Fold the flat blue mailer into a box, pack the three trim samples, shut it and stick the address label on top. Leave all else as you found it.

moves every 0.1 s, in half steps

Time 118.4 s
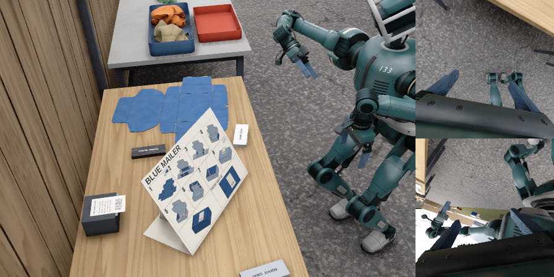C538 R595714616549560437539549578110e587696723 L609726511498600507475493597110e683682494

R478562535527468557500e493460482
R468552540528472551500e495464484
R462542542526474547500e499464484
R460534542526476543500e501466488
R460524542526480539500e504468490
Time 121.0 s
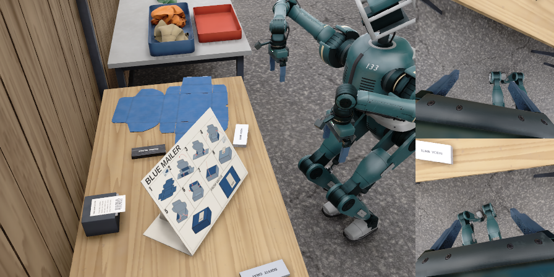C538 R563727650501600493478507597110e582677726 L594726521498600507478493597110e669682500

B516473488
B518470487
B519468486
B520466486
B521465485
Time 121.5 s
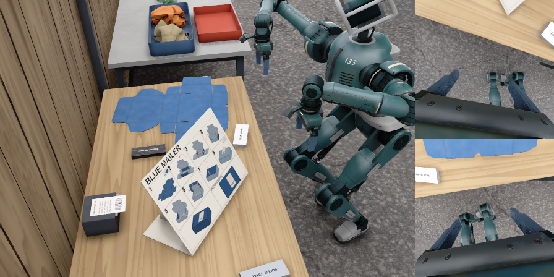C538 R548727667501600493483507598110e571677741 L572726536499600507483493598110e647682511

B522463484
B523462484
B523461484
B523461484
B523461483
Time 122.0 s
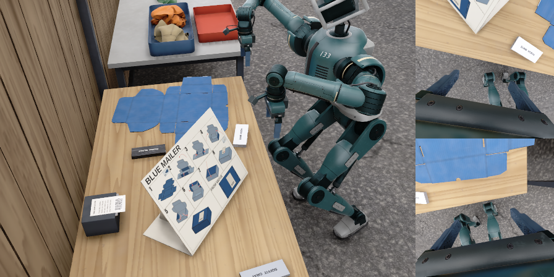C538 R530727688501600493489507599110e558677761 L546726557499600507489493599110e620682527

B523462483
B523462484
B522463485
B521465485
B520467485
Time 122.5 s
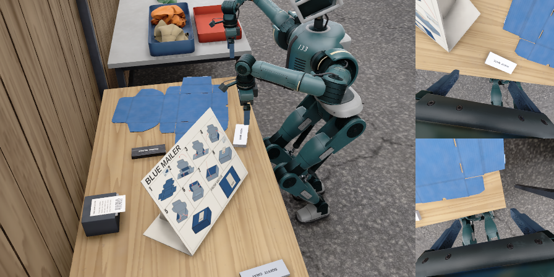C538 R515727710500600493495507600110e547677782 L523725578500600507495493600110e594682544

B520468486
B518470488
B516473489
B515476489
B513478490
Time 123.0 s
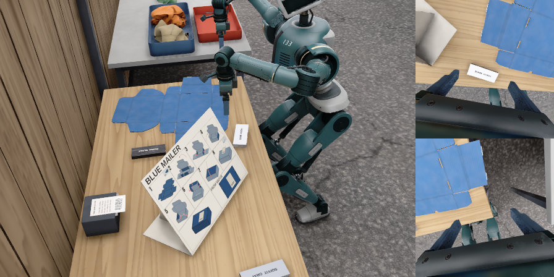C538 R504727727500600493499507600110e539677798 L506726595500600507500493600110e575682558

B511481492
B509485494
B508489495
B505492497
B503495498
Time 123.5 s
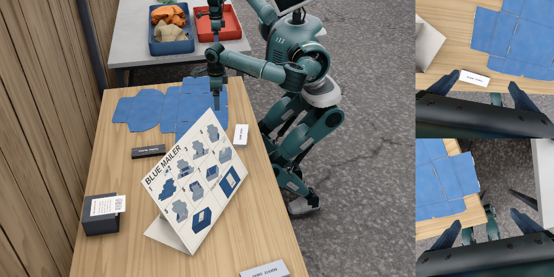C538 R500727735500600493501507600110e535677806 L499726602500600507502493600110e566682565

hold
hold
hold
hold
hold
R501528470500500500460 L501538516500500500460
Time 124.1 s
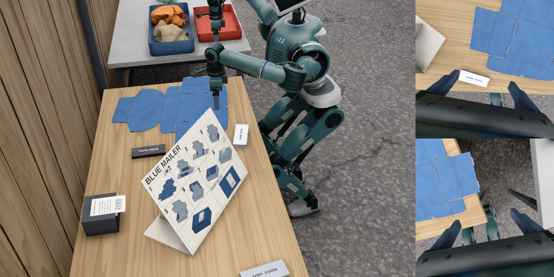C538 R499727735500600493501507600110e535677806 L499726603500600507502493600110e565682566

R501554440500500500460 L503576530500500500460
R499564428500500500460 L504592534500500500460
R499564428500500500460e445480439 L504590536500498500461
R501564428e445482433 L504588536
R501564428e445490429 L504582532
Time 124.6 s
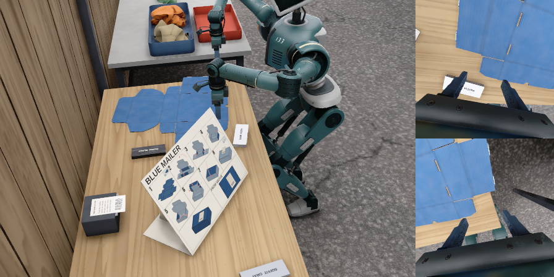C538 R500744717500600494501506600073e521672792 L500748612500600507501493600072e561689565

R501564428 L503550522
R499560432 L500516508
R500536458 L500500500
R501512486
R500500498
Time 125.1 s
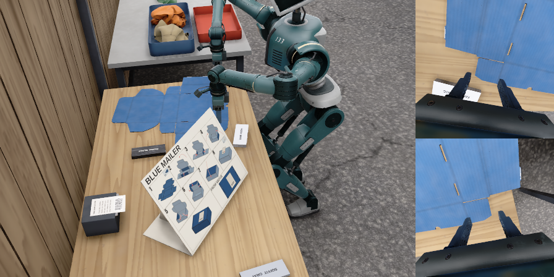C538 R500756704500600493501507600060e511673778 L500755614500600507501493600060e560691566

hold
hold
hold
R500536494 L498538500
R502570490502502500500 L498572500e488520503
R502570492 L500572500e486518505
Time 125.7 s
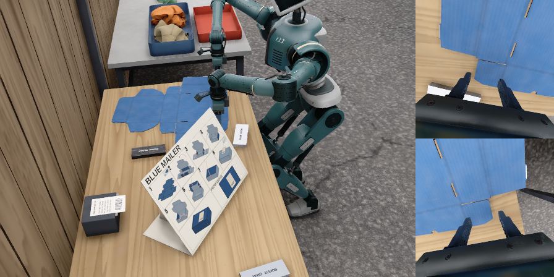C538 R500763702500600493501507600060e508676775 L500763614501600507501493600060e558693566

R500548496 L500550500
R500530498 L500530502
R500518498 L500518500
R500510500 L500510500
hold
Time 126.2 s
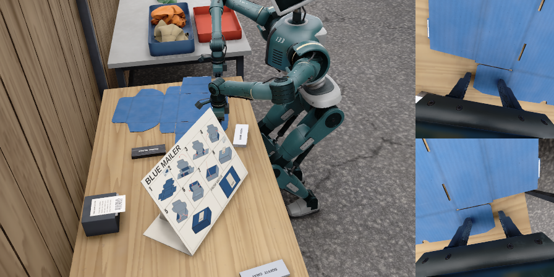C538 R501770702500600494501506600060e506679772 L500770614500600507501493600060e557695566

hold
R502506500 L500506500
R502504498e502496500 L498504502
R502504490 L498502510
R501504480 L499502520
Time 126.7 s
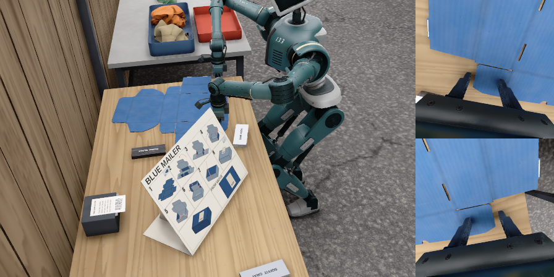C538 R501770701500600494501506600060e506678771 L500770615501600506501494600060e557695567

R501502474 L499502524
R501502474 L501502520
L501502516
L501502514
hold
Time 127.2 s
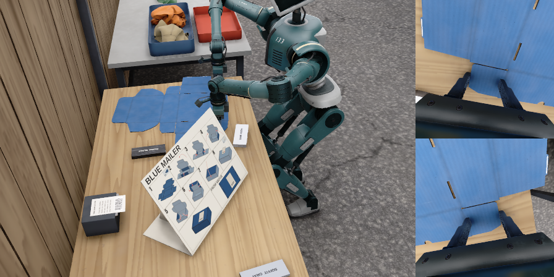C538 R501770699500600496501504600063e505678767 L500770617500600505500495600062e555695568

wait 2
R500500490492498500500 L503500516
R490500506492492500500 L514500533506494500500
R481500523494484500500 L525500553506486500500
R477500531494482500500 L529500563506482500507
R475500531494482500500 L529500565506482500500
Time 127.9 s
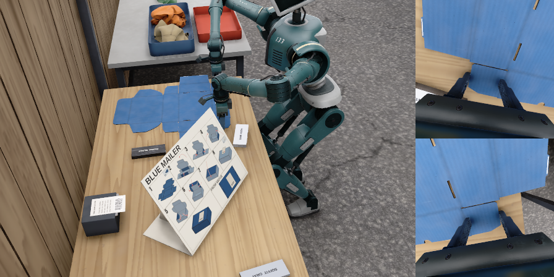C538 R498770705501600496492504600062e507680774 L504770623500600504491496600064e553694569

R476500533494480500500 L529500567506482500500
R479500529492482500500e514528549 L527500563508484500500e481490515
R489500513492488500500e508528532 L516500545508490502500
R496500498
R500500490
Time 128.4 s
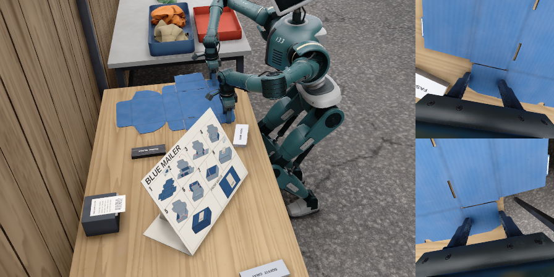C538 R493770713501600495481505598062e509684783 L509770633499600504480496598064e550692571

hold
hold
R499498488 L499498516
R499494488496498500500 L499494516506500500500
R501486488498498500500 L499486516502500500500
R503476484502500502507 L497476516498502500500
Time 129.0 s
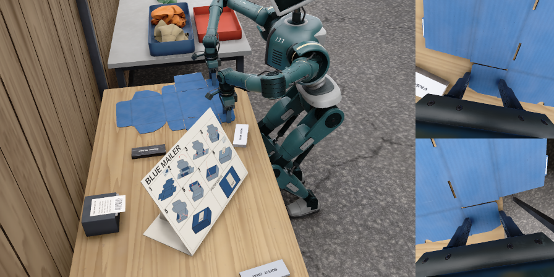C538 R493769713501600497480503598063e509683782 L509769633500600503480497598063e550692572

R505470480504500502500 L497470520496502500500
R505466476506500502500 L495468524494500498500
R506464468502498500500 L494466532496500500500
R508464462498498500500 L494464538
R508468458488500499500 L492466544512502503500
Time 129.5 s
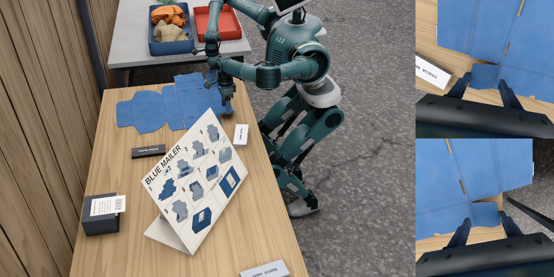C538 R494759709499600506480494598063e508677775 L508759637501600494480506598063e545685578

R510472453478500497500 L492472546522502503500
R512478449466498494500 L490478551532500506500
R511484445460498492500e508520534 L490484553540500508500
R511492443457498490500e506524532 L489494555544500508500
R511502443457498490500 L489504555542500506500
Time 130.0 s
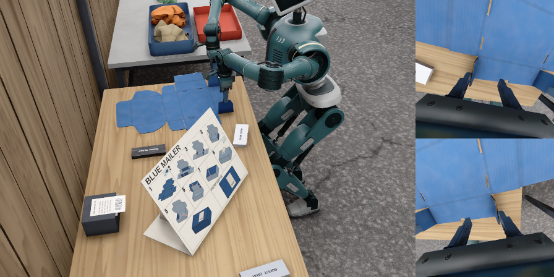C538 R496750697503598481480519596060e510678779 L506750649495598519481480596060e548687575

R510518447457500490500 L488518553540500506500e509536482
R508532454460500492491 L490532547540500506491e509540484
R506548466470500493500 L494548534532500504500e507546484
R503544474478500495482 L493546524524500505481
R503542486490500498500 L497542514510500504500
